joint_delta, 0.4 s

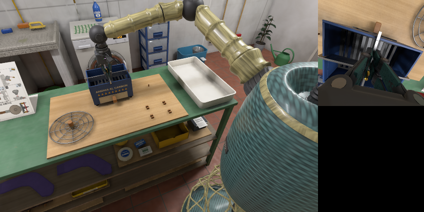R joints 119 47 54 87 -69 -78 -94, 831 -369 181, 0 0 -100, 82 58 0, 6. Torso joints 638. Base. Camera 360 395 748, 16 -70 -69, -98 -22 1

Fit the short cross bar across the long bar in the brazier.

R495500494504495511503494 B500500500
